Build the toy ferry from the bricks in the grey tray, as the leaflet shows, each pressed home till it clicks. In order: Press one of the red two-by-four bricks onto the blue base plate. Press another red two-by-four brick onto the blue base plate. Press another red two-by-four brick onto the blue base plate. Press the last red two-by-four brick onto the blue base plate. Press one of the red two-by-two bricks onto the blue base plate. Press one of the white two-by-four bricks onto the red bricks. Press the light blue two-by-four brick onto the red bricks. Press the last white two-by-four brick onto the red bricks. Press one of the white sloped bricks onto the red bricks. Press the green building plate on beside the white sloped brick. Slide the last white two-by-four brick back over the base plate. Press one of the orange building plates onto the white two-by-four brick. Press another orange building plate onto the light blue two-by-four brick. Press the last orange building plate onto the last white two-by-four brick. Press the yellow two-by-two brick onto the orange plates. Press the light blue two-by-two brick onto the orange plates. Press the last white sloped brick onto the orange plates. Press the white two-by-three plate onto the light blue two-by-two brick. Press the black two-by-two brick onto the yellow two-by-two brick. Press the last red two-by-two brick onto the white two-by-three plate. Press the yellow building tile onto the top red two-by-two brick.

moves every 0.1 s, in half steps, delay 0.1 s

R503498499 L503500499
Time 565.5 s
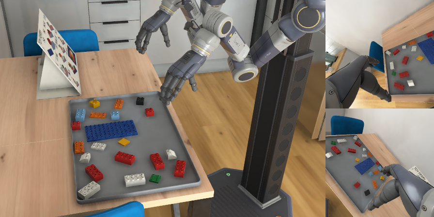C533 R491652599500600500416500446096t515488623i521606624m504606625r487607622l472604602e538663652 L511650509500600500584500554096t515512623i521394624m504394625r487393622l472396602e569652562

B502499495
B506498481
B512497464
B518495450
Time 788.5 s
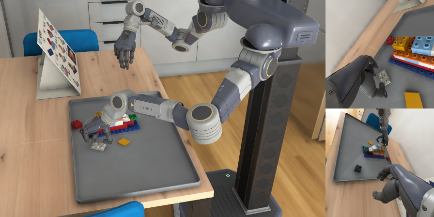C533 R461688634500600500465500406039t515519624i524573625m506574625r490540566l479539560e523682687 L441717532500600500597500477028t516483607i516423607m507457574r490460566l478461559e529657478

L503520499
L502514501
hold
hold
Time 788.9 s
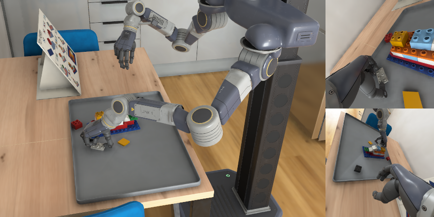C533 R461688634500600500465500406039t515519624i524573625m506574625r490540566l479539560e523682687 L441721531500600500597500477028t516483607i516423607m507457574r490460566l478461559e529659479

hold
Lt501494499i501505500
hold
L501500498
Lt500498500i500505500
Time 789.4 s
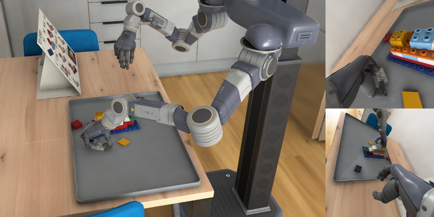C533 R462688634500600500465500406039t515519624i524573625m506574625r490540566l479539560e523682687 L441721531500600500597500477022t517479606i517427607m507457574r490460566l478461559e529659479

hold
Lt500501500i500505500
Lt500501500i500501500
Lt500497499i501504498m500500498r500499498l501500498
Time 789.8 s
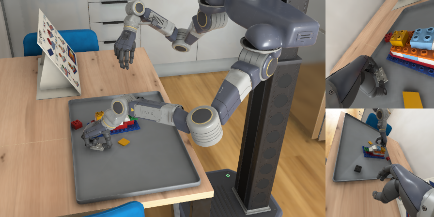C533 R462688634500600500465500406039t515519624i524573625m506574625r490540566l479539560e523682687 L441721531500600500597500477020t517478606i517430608m507457574r490460566l478461559e529659479

Lt500492498i501506497m500500497r500500497
Lt500492498i501507497m500500497l501500497
Lt501490497i502510496m500500497r500500497
Lm500500497r500500497l501500497
Lt501491497m500500497r500500497
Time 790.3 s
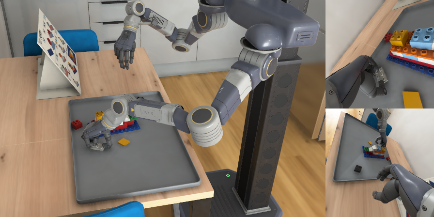C533 R462688634500600500465500406039t515519624i524573625m506574625r490540566l479539560e523682687 L441721531500600500597500477019t517478607i517430608m507457570r490460563l479461557e529659479

Lm500500497r500500497l500500498
Lm500500497r500500497l500500498
hold
Lm500500497r500499498l500499498
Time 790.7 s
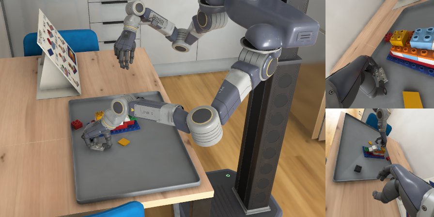C533 R462688634500600500465500406039t515519624i524573625m506574625r490540566l479539560e523682687 L441721531500600500597500477019t517478607i517430608m507457567r490460559l479461554e529659479

hold
hold
L502480501m500499499r499499499l500499499
L505460503
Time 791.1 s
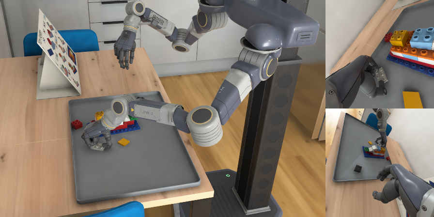C533 R462688634500600500465500406039t515519624i524573625m506574625r490540566l479539560e523682687 L441721531501600500597500477019t517478607i517430608m507457564r491459557l479460552e529659479

L508442513499494502500e491472496
L514432529500486500500m500499499r500499499l500499499e486468500
L520440547500476500500e475474512
L523454559500468500500e467484524
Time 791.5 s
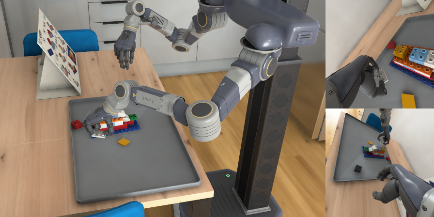C533 R462688634500600500465500406039t515519624i524573625m506574625r490540566l479539560e523682687 L443708536500600500599500485020t517478607i517430608m507455563r490458556l478459551e528654478

L526464565500466500500e460488536
L528468567500464500500e454488544
L528470567500464500500
L528472567500466500500
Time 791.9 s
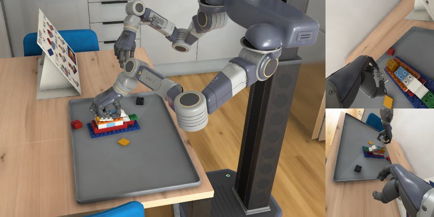C533 R461688634500600500465500406039t515519624i524573625m506574625r490540566l479539560e523682687 L448700550500600500599500512020t517478607i517430608m507455562r490458556l478458551e519650485

L527482564500470500500
L525498557500476500500
L516518534e482504534
L506530509
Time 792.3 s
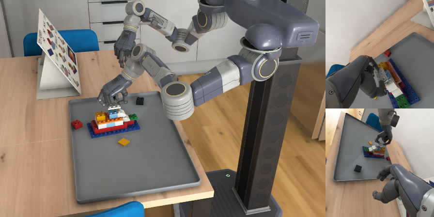C533 R461688634500600500465500406039t515519624i524573625m506574625r490540566l479539560e523682687 L453698564499600500595501531020t517478607i517430608m507455562r490458556l478458551e510650498

L502526497
L502514497
L503506499
L503502499
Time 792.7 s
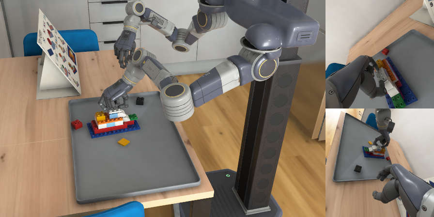C533 R461688634500600500465500406039t515519624i524573625m506574625r490540566l479539560e523682687 L453703564500600500595500532020t517478607i517430608m507455562r490458556l478458551e510652500

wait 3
L503500499
L501498498
hold
hold
L503500499
L503502499
L503510499
L503518499
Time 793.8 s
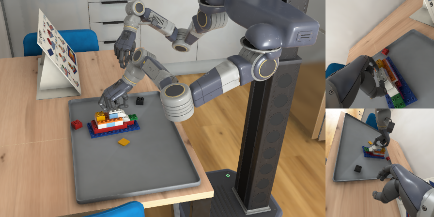C533 R462688634500600500465500406039t515519624i524573625m506574625r490540566l479539560e523682687 L453703564499600500595501532020t517477607i517430608m507455562r490458556l478458551e510652500

L503526499
L504532498
L501530498
L501528498
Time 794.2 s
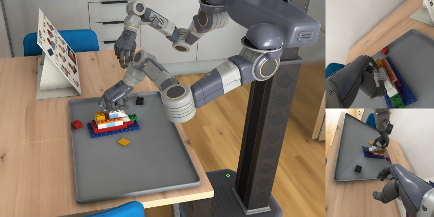C533 R462687634500600500465500406039t515519624i524573625m506574625r490540566l479539560e523682687 L453704564498600500595501532020t517477605i517429606m507455562r490458556l478458551e511654500

hold
hold
hold
R505510489t500497500i500504500m500504500 L501512498t500496499i501506499
R512522474500496500500 L501500498t500499500i500501500
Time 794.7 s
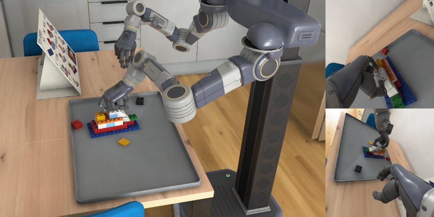C533 R462688634500600500465500406039t515519624i524573625m506574625r490540566l479539560e523682687 L453704564498600501595501531020t517477605i517429606m507455562r490458556l478458551e511654500

R520536458500488500500m500503500 L503498499t500502500i500499500
R530548448500482500500 Lt499503500i500497500
R535554439500476500500
R538558436500474500500e513526473 L504496498t500502500
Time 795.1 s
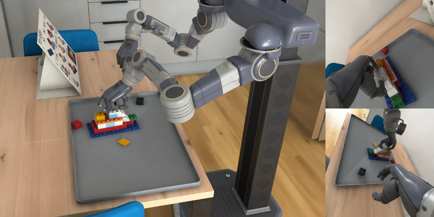C533 R466696626500600500472500404046t515517624i524577625m506578625r490540566l479539560e525687683 L453704564500600500595500531022t517479605i517429606m507455562r490458556l478458551e510654500

R535558437500476500500e512522474 L503482495e498484496
R530550443500480500500e509522475 L509468487t500501500i499498500m500501505r500500503l500502504
R523536458500488500500e509518479 L527470460500508500500i499498501m500502507r500501504l500501503
R516524472499494502500e509512487 L543478432500518500500t499501501m500501508r500502507l501502506
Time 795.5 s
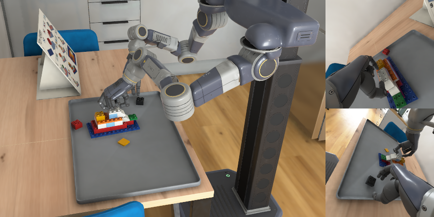C533 R473708612501600500490500400046t515517624i524577625m506578625r490540566l479539560e528693676 L454701563500600500595500531025t517480606i517426606m507455563r490458557l478459551e510651498

R510510485e504506493 L549482422500528500500m500500506l501501503
R505502496 L548486424500534500500m500500505r500500504l500500502
L546488427501536498500r500500502l500500502
L546488427501536498500r500500502e597486425
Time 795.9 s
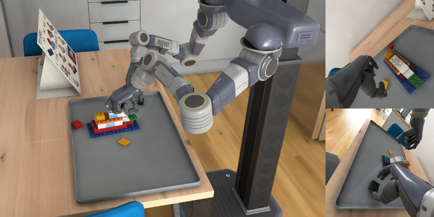C533 R475712609500600500493500400046t515517624i524577625m506578625r490540566l479539560e529695675 L464697547499600500599501512026t516481606i516425607m507456572r490460563l479461556e525650479

L546486427500536500500r500500502
L546486427500536500500l500500502
L546486427500536500500r500500501
L547488426500536500500
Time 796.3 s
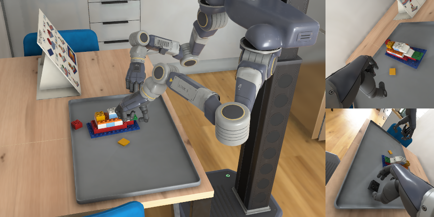C533 R475712609500600499493499400046t515517624i524577625m506578625r490540566l479539560e529695675 L474694531500600500599500484026t516481606i516425607m507457574r490460565l478461558e549647464

L547488426498536499500e604482478
L544486426498536499500l501500500e589486489
L544486426500536500500e583500498
L546488427500536500500e572512504
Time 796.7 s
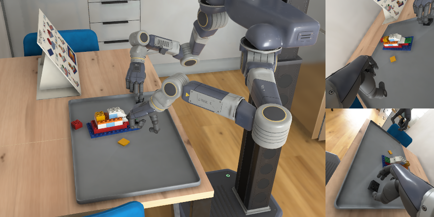C533 R475712609500600500493500400046t515517624i524577625m506578625r490540566l479539560e529695675 L484691515500600500591500458026t516481606i516425607m507457574r490460566l478460559e572644459

L548488428500534500500e559514508
L545488432500528500500e549510509
L537490445498518499500
L526494464498508499500
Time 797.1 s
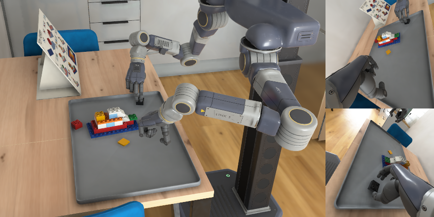C533 R475712609500600500493500400046t515517624i524577625m506578625r490540566l479539560e529694675 L494688498499600501578501438026t516481606i516425607m507457574r490460566l479460559e587647461

L513496484
hold
hold
hold
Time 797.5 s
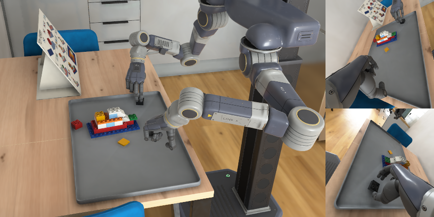C533 R475712609500600500493500400046t515517624i524577625m506578625r490540566l479539560e529694675 L497687493499600500576501435026t516481606i516425607m507457574r490460566l479460559e591647462

L502500501
hold
hold
R501500503 L501500503
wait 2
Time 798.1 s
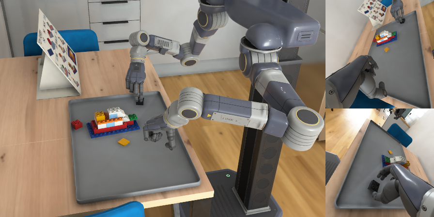C533 R475712609500600500493500400046t515517624i524577625m506578625r490540566l479539560e530694675 L497688494500600500576500435026t516481606i516425607m507457574r490460566l479460559e591647462

hold
R503516502t500509500i500492500m500492500
R503532502t500513500i500489500m500488500
R503526502i500489500m500488500
R501512503t500503500i500499500m500498500
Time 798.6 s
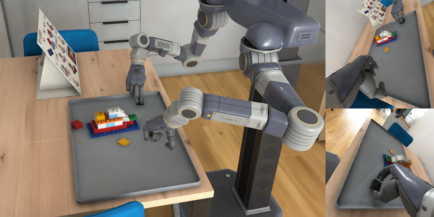C533 R475716609500600500493500400033t515523624i524571625m506571625r490540566l479539560e532696673 L497688494500600500576500435026t516481606i516425607m507457574r490460566l479460559e590647462

R501504503t502515496i499494498m500494497r500500498l500500498
R501500503t503528489i498488496m499488494r500500497l500500497
Rt504534486i498483495m499484493l501500497
R502498501t503532487r500500497l501500497
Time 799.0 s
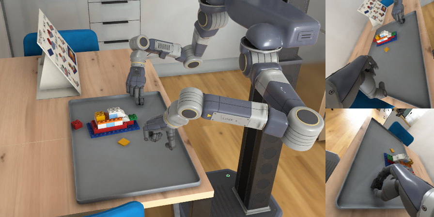C533 R475717609500600500493500400026t515527624i524569625m506569625r490540564l479539558e533696673 L497688494500600500576500435026t516481606i516425607m507457574r490460566l479460559e590647462

Rt503532487i498481495m500482493r500500497
Rl500500498
R502496501r500500497l500500498
R502482501t503532487i498483495m499484494l500500498
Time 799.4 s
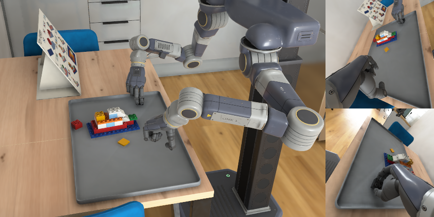C533 R475717609500600500493500400025t515528624i524568625m507568625r490540561l479539555e533696673 L497688494500600500576500435026t516481606i516425607m507457574r490460566l479460559e590647462

R499462497t503530488i498484495m499485494r500501497l500501498
R488442482501498498500t503528489i498485495l500501498
R474432466500494500500t503527490i498486496m499486495
R458446444500486500500t503526491r499501498l500501499
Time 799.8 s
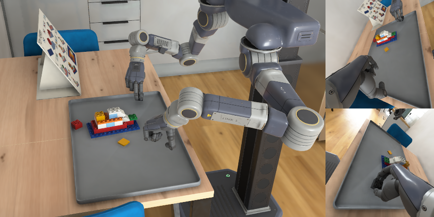C533 R474709607500600500493500400026t515528624i524568625m507568625r491540558l479540553e526693675 L497688494500600500576500435026t516481606i516425607m507457574r490460566l479460559e590647462

R448464427500478500500i498487496m499487495l500501499
R442472418500476500500t503526491
R440474417499476502500r500502499l500501499e402442449
R442474418499476502500e413442440
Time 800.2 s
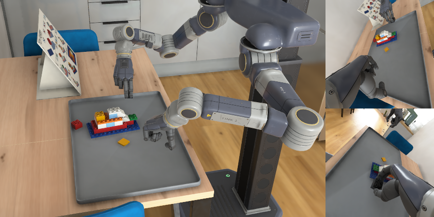C533 R463700592501600501508501400026t515527624i524568625m507568625r490541556l478541551e502681669 L497688494500600500576500435026t516481606i516425607m507457574r490460566l479460559e590647462

R442474421499478502500e423442427
R442476418499476502500e434440418
R443478419499476502500
R448488427497482501500
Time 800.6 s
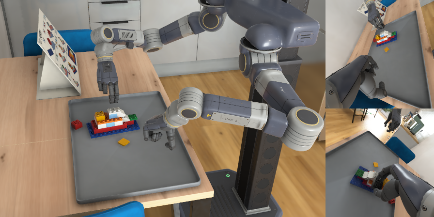C533 R449694573501600501526501404026t515527624i524568625m507568625r490543556l478542551e484668653 L497688494500600500576500435026t516481606i516425607m507457574r490460566l479460559e591647462

R456504440497488501500
R475522469499494502500
R493534493
R501528506
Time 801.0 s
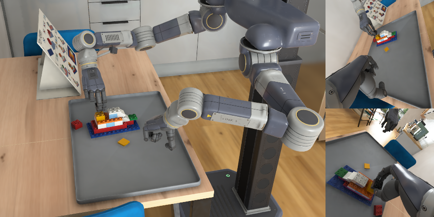C533 R440694560501600500537500407026t515527624i524568625m507568625r490543556l478542551e478660637 L497688493500600500576500435026t516481606i516425607m507457574r490460566l479460559e591647462

R501516506
hold
hold
Rt503527490i498486496
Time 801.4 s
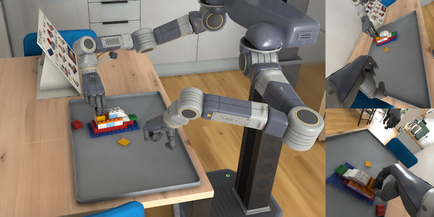C533 R440699560500600500536500407026t515527624i524568625m507568625r490543556l478542551e479662637 L497688494500600500576500435026t516481606i516425607m507457574r490460566l479460559e591647462

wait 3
R502500501
hold
hold
R502502501
R502504501
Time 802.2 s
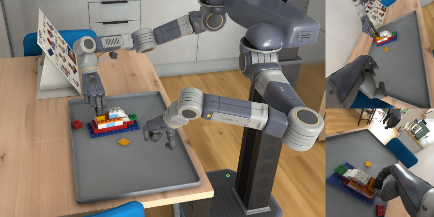C533 R440699560500600500536500407026t515527624i523568625m507568625r490543556l478542551e479662637 L497688494500600500576500435026t516481606i516425607m507457574r490460566l479460559e591647462

R502512501
R503520502
R503528502t503528489m499486495
R502530501
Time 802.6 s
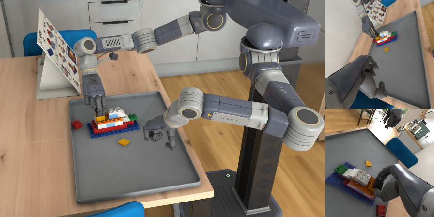C533 R440700560500600499536499407026t515527624i523568625m506567624r490543556l478542551e479662637 L497688494500600500576500435026t516481606i516425607m507457574r490460566l479460559e591647462

R501530503t504532488i498485496m499485495
Rt504534486i498484495m499485494
R501526503
R501526503503502499500
hold
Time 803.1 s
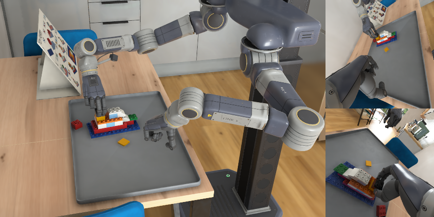C533 R440701560500600499536499407025t515527623i523567625m506567624r490543556l478542551e480663636 L498688494499600500576500435026t516481606i516425607m507457574r490460566l479460559e590647462

hold
R501512503t503527491i499488497m500489497
R501502503t501509498i500496499m500496499
R501502503t500499500i500501500m500501500
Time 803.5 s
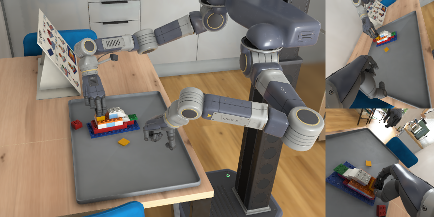C533 R440701560500600500536500407026t515526624i523567625m506567624r490543556l478542551e480663636 L497688494500600500576500435026t516481606i516425607m507457574r490460566l479460559e590647462

R502500504500500500500t500498500i500502500m500502500
R502488504t500497500i500503500m500503500e495488504
R501470503t500496500i500504500m500504500
R489452502
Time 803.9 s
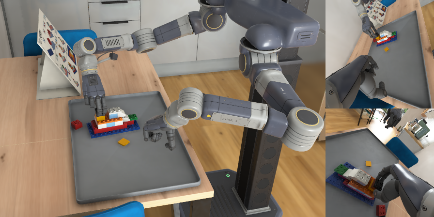C533 R440699560500600500536500407032t515523624i523570625m506570624r490543556l478542551e479662637 L497688493500600500576500435026t516481606i516425607m507457574r490460566l479460559e591647462

R476452503498504503500t500497500r500499502l500499501
R455486506496510509500m500501501r500498506l501498505
R437528508496516517500i500501500m500501501r500499505l500499504
R430548508494518520500t500499501m500501501r500499503l501498504
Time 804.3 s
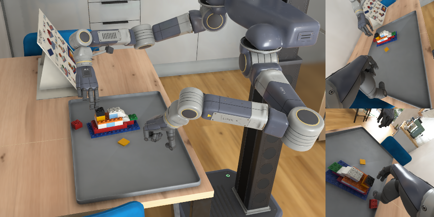C533 R432694560495600499531500405038t515520624i523573625m506573624r490541559l478540554e477657636 L497688493500600500576500435026t516481606i516425607m507457574r490460566l479460559e591647462

R431550507494518520500i500501501r500500502l501498503
R445554507496516517500m501501500r500500502l501499503
R463556505498512513500i500501500r500500502
R483546503499506509500r500500502
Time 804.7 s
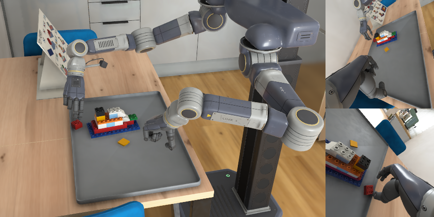C533 R417706561482598497518500402040t515519625i523574626m506574625r490541563l479539557e479660635 L497688493500600500576500435026t516481606i516425607m507457574r490460566l479460559e591647462

R496532502r500500502l500500502
R501516503r500500502
Re498496503
Rr500499501
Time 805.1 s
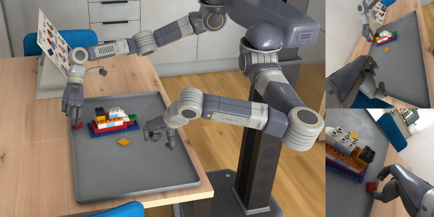C533 R415712561480598497517500401040t515519625i523575625m507574625r490541565l479539559e480663634 L497688493500600500576500435026t516481606i516425607m507457574r490460566l479460559e591647462

Rr500499501
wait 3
Rt500499500i500501501
Rt500493501i499509502m499491497
Rt500482501i496519502m498478480
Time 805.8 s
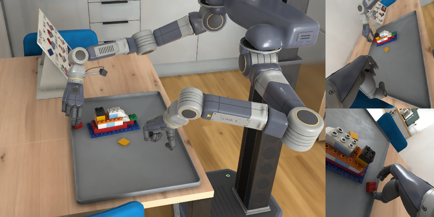C533 R416712561480598497517500401041t515519625i523576626m507574625r490540566l479539560e479663635 L497688493500600500576500435026t516481606i516425607m507457574r490460566l479460559e591647462

Rt500473499i494523499m499471461
Rt500475497i494522496m501479455
Ri495513496m501492471
Ri497507498
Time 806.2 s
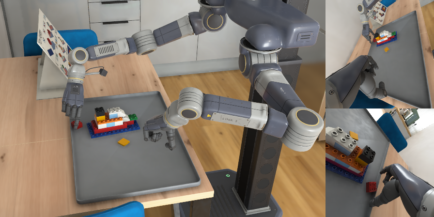C533 R416712561480598497517500401066t514492624i517602625m506544582r490540566l479539560e479663635 L497688493500600500576500435026t516481606i516425607m507457574r490460566l479460559e591647462

Rt501498500m500500496
hold
hold
Rt500512502i500492502
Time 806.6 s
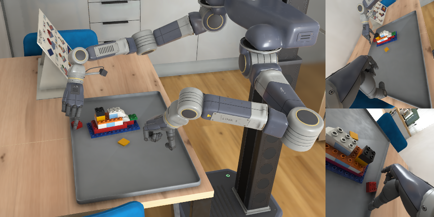C533 R416712561480598497517500401072t515488623i515606624m506544575r490540566l479539560e479663635 L497688493500600500576500435026t516481606i516425607m507457574r490460566l479460559e591647462

R503498502500502500500t500514502i500488502
R503502502499512497500t500514501i500488501
R501506503499522494500i500488495
R499504504499530494500i500489490
